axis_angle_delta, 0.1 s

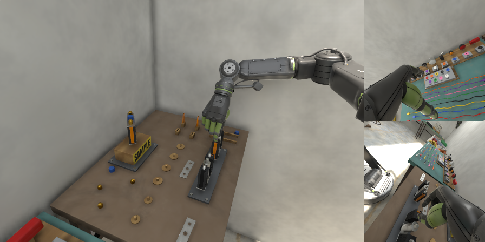R 351 -462 134, 0 3 -100, 31 95 3, 7, tips 15 31 124, 15 63 126, 7 42 72, -10 41 65, -22 40 58. L 512 319 382, 0 0 -100, -100 0 0, 96, tips 15 12 123, 21 -106 124, 4 -106 125, -13 -107 122, -28 -104 102. Base. Camera 401 137 547, 11 -85 -52, -99 -14 3

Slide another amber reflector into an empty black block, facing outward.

right position: 0.1 -0.4 1.6; rotation: 0.01 0.02 -1.00 3.5; gripper: 0.8; thumb: 0.0 -0.1 0.0; index: 0.0 0.0 0.0; middle: -0.1 0.1 0.2; ring: 0.0 -0.1 0.1; little: 0.0 0.0 0.1
base: 0.0 0.0 0.0
